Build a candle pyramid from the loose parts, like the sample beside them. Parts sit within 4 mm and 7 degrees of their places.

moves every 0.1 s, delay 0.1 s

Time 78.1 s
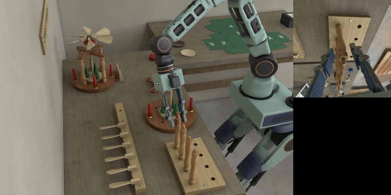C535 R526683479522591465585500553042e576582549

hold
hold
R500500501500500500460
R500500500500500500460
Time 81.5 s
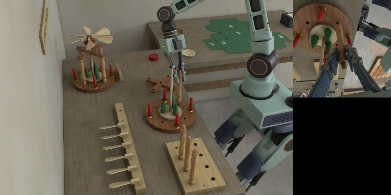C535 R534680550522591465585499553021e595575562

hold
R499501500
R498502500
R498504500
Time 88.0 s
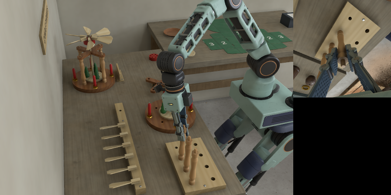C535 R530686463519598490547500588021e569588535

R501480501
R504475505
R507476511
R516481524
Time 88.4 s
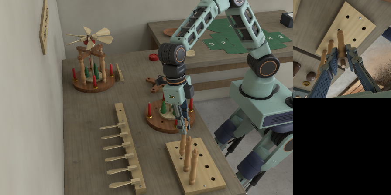C535 R531677465518598490547500588021e572585536

R526489538
R530495547
R528498551
R520500554
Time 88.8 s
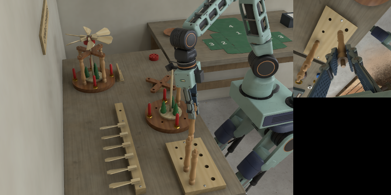C535 R542673482518598489548501588021e588576544

R511500557
R499500559
R490501557
R486505554
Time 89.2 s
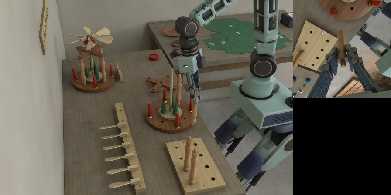C535 R545673507518598490548500588021e605571547

R486509547
R490514531
R495517515
R498512505
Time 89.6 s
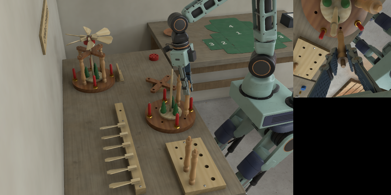C535 R540679524519598490548500588021e603572551

hold
hold
hold
R500500500
R500501500
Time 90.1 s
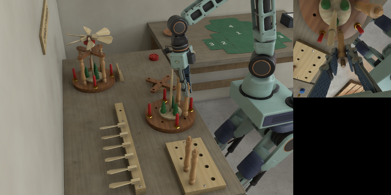C535 R540680524519598490547499588021e602572551

R499503500
R499505500
R500505500
R501505500
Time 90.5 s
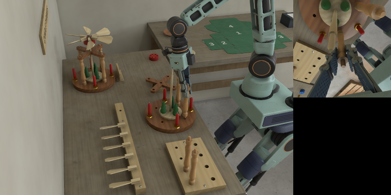C535 R539682524519598490547500588021e601572551

R501506500
R500506500
R500506500
R500505500
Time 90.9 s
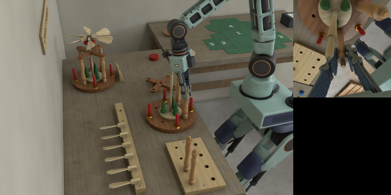C535 R540684524519598490547500588021e600572552

R500505500500500501515
hold
R500501500500500500500
hold
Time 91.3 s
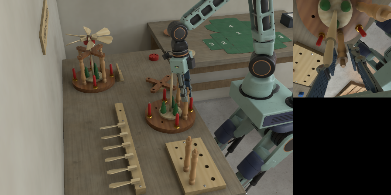C535 R540686524518598490547500588036e600572552

hold
hold
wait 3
R498490501
R496479502
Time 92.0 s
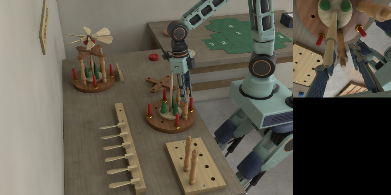C535 R540685524519598490547500588036e599572552

R495473503
R495472503500501500500
R495467503500506500500
R496464500501511501506
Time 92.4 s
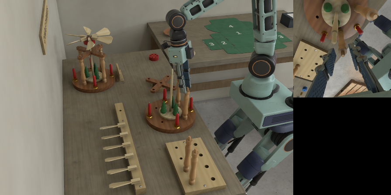C535 R537673525518598490549500587036e603571551

R497469488501515501500
R498480472501518501500
R498491455503524502500
R498498443504530503500
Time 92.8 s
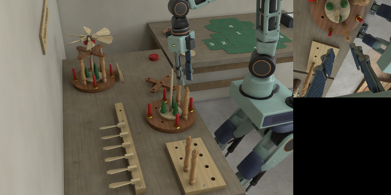C535 R536662518513598488569500572042e609571548

R498501438504533502500
R497502439504536502500
R497502439504537502500
R497502439504536502500
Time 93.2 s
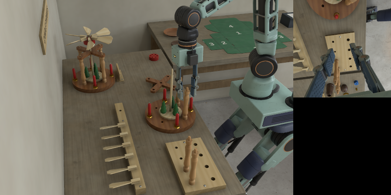C535 R535662491504600491596499529042e605571546

R497502438504536501500
R498503439504535500500
R498505440503532499500
R498508444502527499500
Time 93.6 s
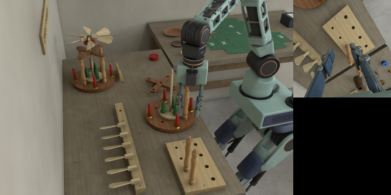C535 R534663464500600498597500477042e589577537

R499513460502519500500e477519473
R500516477501513500500
R500511491
R499503498499502501500
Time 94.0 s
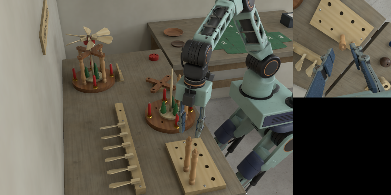C535 R534669449501600501588500453042e577585524

hold
hold
R500511500
R500523500
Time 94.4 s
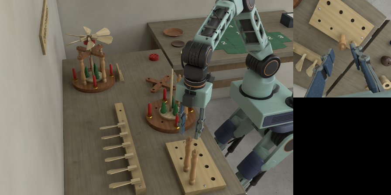C535 R534669449500600500588500452042e577585524

R500531500
R500531500
R500526501
R500518501
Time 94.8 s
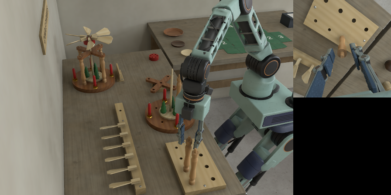C535 R534682449500600501588500452042e575587522

R500509500
hold
hold
R500499500499500500460
R500500500499500500460
